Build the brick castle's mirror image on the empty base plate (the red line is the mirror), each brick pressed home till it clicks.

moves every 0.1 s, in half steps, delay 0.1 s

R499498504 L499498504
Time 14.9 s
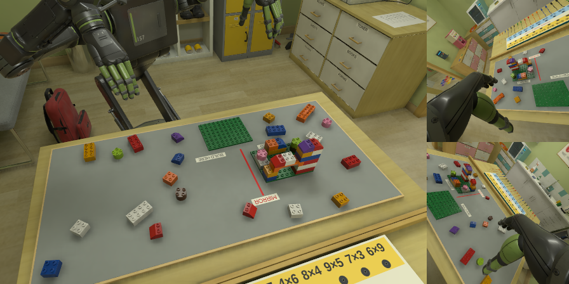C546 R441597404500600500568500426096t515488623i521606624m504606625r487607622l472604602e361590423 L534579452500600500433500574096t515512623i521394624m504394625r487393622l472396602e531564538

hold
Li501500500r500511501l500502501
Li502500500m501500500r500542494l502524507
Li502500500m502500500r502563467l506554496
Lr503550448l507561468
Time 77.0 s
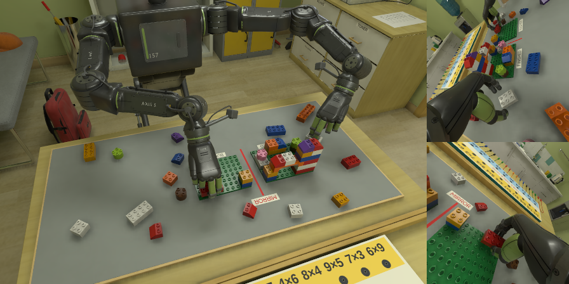C546 R501650359500600500531500405025t514529623i524569625m506570625r490543556l478542551e419604406 L591649417500600500564500577048t515485624i524422625m507422625r490460566l479461560e583592501

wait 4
R496500501
R492502503498502498500
R489502505499504496500t505536484i497478492e486496498
R490502503e492500499
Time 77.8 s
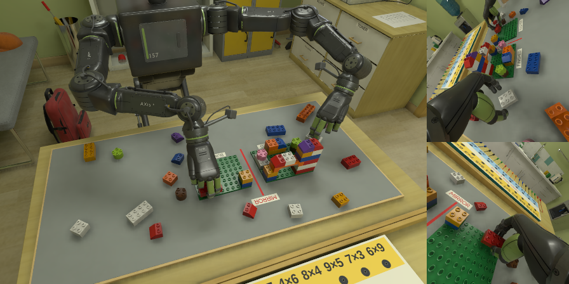C546 R500651360501600499530499404025t514529623i524569625m506570625r490543556l478542551e418604405 L591649417500600500564500577048t515485624i524422625m507422625r490460566l479461560e583592501

R494502501e500500500
R498504502e504500501
R498502502e504502501
R498502502
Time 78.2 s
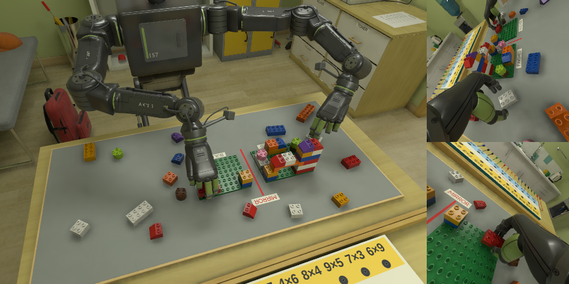C546 R499652360502600499529498404025t514529624i522569625m505569625r490543556l478542551e417604405 L591649417500600500564500577048t515485624i524422625m507422625r490460566l479461560e583592501

R498504502
R498502500
R498502498
R496502497
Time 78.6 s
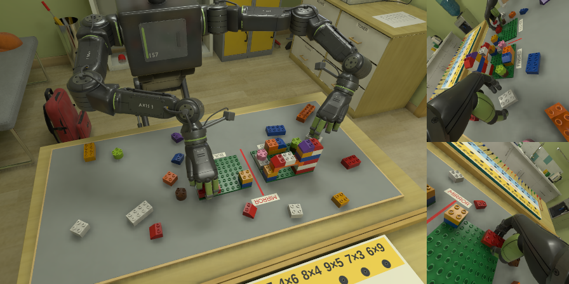C546 R499653359502600499529498404025t514529624i522569625m505569625r490543556l478542551e417605405 L591649417500600500564500577048t515485624i524422625m507422625r490460566l479461560e583592501

R492500501
R491500505
R497500510
R503502508
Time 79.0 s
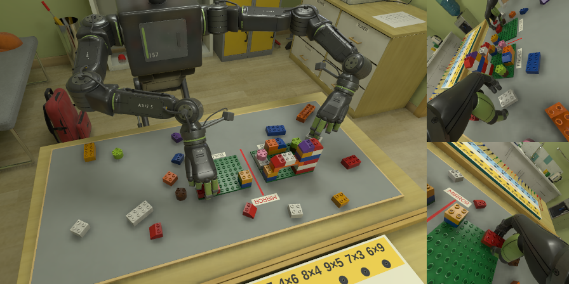C546 R499653359502600499529498404025t514529624i522569625m505569625r490543556l478542551e416605405 L591649417500600500564500577048t515485624i524422625m507422625r490460566l479461560e583592501

R505502505
R504504503
R500508502
R498512502
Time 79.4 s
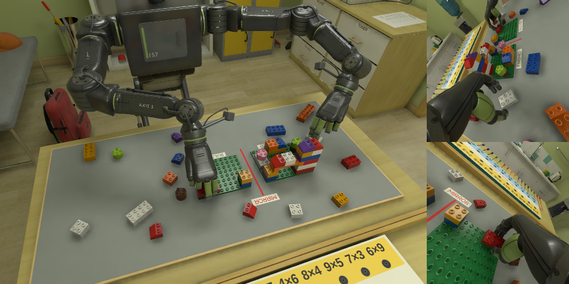C546 R499653360502600499528498404025t513529624i522569625m505569625r490543556l478542551e417605405 L591648417500600500564500577048t515485624i524422625m507422625r490460566l479461560e583592501

R497516504
R497520504
R497524506
R497528506t506537482i499480494m500481492
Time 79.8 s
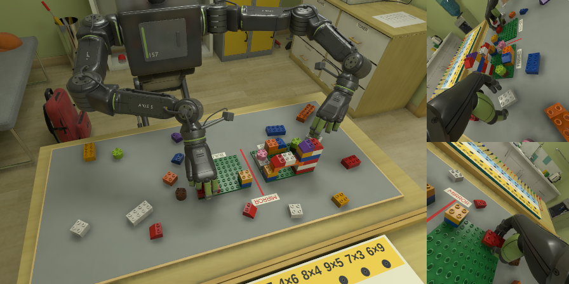C546 R499653360502600498529497404025t513529624i522569625m505569625r490543556l478542551e416605405 L591648417500600500564500577048t515485624i524422625m507422625r490460566l479461560e583592501

R497534506502500500500
R498498500500500500500
R500492500
hold
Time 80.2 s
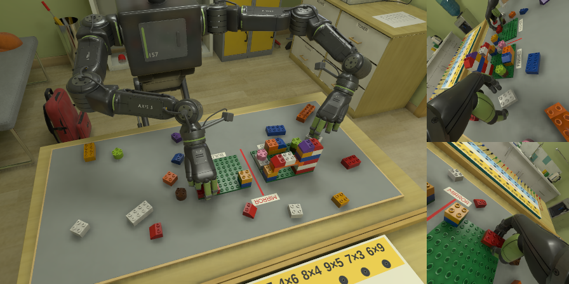C546 R498654360502600498528497404025t514529623i523569625m506569625r490543556l478542551e416606405 L591649417500600500564500577048t515485624i524422625m507422625r490460566l479461560e583592501

R497496504500500500500
hold
hold
hold
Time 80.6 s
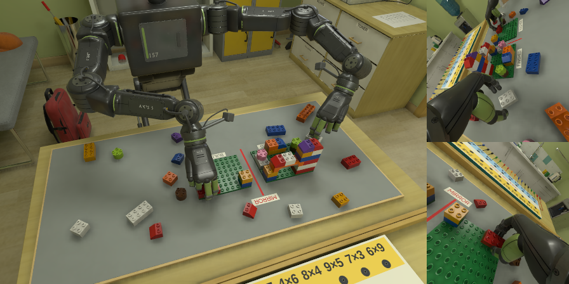C546 R499654360502600498528498404025t514529623i523569625m506569625r490543556l478542551e416606405 L591649417500600500564500577048t515485624i524422625m507422625r490460566l479461560e583592501

R500496500t504527490i499486496m500486495 L494498501
Rt501508498i500496499m500496499 L490498503500500502500
R498494502t500499500i500501500m500501500 L487500504
R498490502t500497500i500503500m500503500 L487506504500500502500t500499500i499501500m500501500
R498482502t500494500i500505500m500505500 L492516503t500494499i499503499m500503499r500500499l500500499
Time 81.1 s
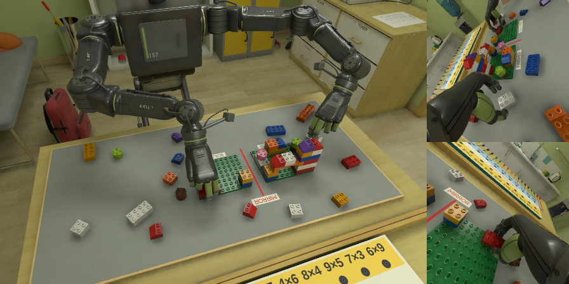C546 R499653360502600498528498404027t514527624i524569625m506570625r490543556l478542551e416606405 L590649417499600500564501577048t515485624i524422625m507422625r490460566l479461560e584592502

R496474501502498500500i500503500m500503500r500499502l500499501 L496522501t500497500i500503500m500503500r499500500l500501500
R482470496502494500500t500490500i500508500m500508500l500500503 L498522500t500490499i500505500m500505499r500500499l500500499
R465470487500490500500t501493501i500504500m500504500r500498506l500499503 L498518500t500498500m500503500r500500501l500500501
R441476476500482500500i500503500r500499504l501498506 L496510501t500491498i499505499m500505499r500500499l500500499
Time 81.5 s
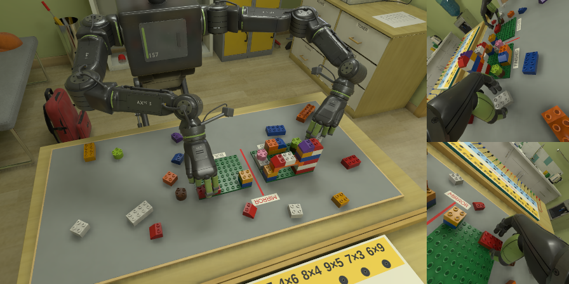C546 R498649359502600499530498405040t514520624i524575625m506576625r490542558l478541552e415603405 L589654417498600500564501577039t515479624i524425625m507425625r490460566l479461559e584594502

R419484469502474500500l500499503 L496504501t499498500i500504500m500503500r500500501l500500501
R402494463502466500500r500500502l500500503e405496499 Lt499491501i500510501m500511501
R392500459502462502500r500500502l500500502 L498498502t500504501i501499501m500510501
R393504457500464502500r500500502 Lt501489497i499504498m500503498r500500498l501500499
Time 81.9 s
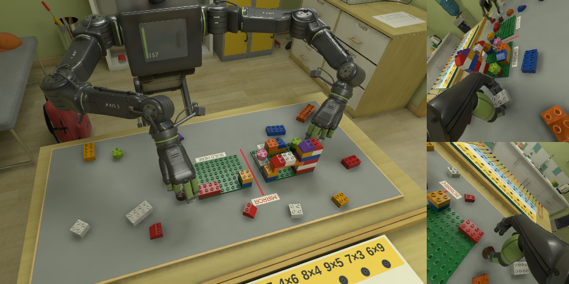C546 R481645353502600500548499412048t515515625i524578625m506578625r490541562l478540557e398602404 L589655417498600500564501577029t515474624i524431626m507431625r490460566l478461560e584595502

R400510461500466500500r500500502 Lt503472489i498510495m499508494r500500497l501500497
R416510467502472500500r500500502l501500501 Lt505460482i498517494m499514492r500500497
R435508475502478500500 Lt504464484r500500497l501500497
R457506486500484500500r500499501 L498492500t504464484i498520494m499519493r500500497
